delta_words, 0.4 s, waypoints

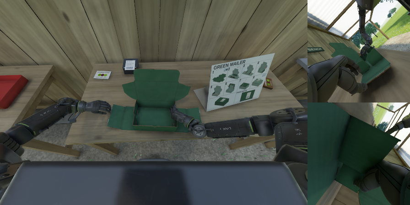R 126 592 326, -7 32 94, -100 -5 -5, 0, tips 12 33 103, 18 42 105, 4 42 105, -10 38 102, -23 40 92. L -281 585 298, 57 82 8, -82 57 -6, 30, tips 12 -18 105, 17 -61 105, 4 -61 105, -10 -61 102, -23 -63 92. Base. Head 0 58. Camera 1473, 0 85 53, 100 0 0

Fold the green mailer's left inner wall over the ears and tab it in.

R down 7 tipaway 0t508538472i496473483m500487492r501494497l500500500 L left 13 down 18 near 1 tipaway 0 close 1t500500500i501501500m500501500r500500500l500501500 B500500500 E499500
